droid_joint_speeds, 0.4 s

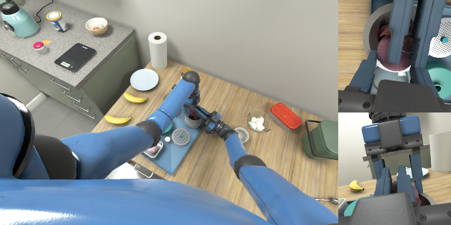R joints -1 24 24 117 -83 -137, 560 -8 174, 38 89 25, 92 -39 1, 13. L joints -18 30 63 7 -93 -95, 580 26 136, -4 -11 -99, -92 39 -1, 55. Torso joints 768. Base. Camera 94 17 917, 48 13 -87, 26 -97 0

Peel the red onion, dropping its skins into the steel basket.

[0.02, -0.08, 0.16, -0.02, 0.02, 0.07, 1.00, 0.00, 0.00, 0.01, 0.00, 0.00, 0.00, 0.52, 0.000, 0.000, 0.000, 0.000]
